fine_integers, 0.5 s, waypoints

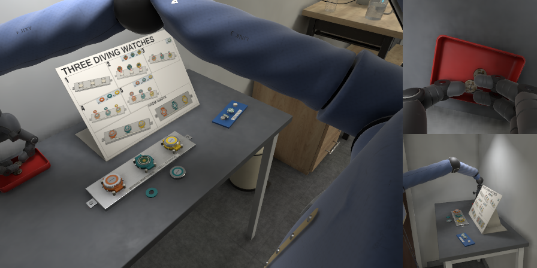R 906 225 894, 0 0 -100, -19 98 0, 13, tips 0 -19 158, 15 16 160, -15 17 160. Base. Camera 109 281 1511, 51 -56 -65, -74 -68 0
90646,22506,89421,-3031,31267,-10,1297,0,-1905,15835,1517,1609,15988,-1517,1675,15993,0,0,0

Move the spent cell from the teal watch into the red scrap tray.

90618,22546,88941,-3044,31240,20,0,0,-1618,15738,1517,1498,15957,-1517,1462,15890,8,4,-1
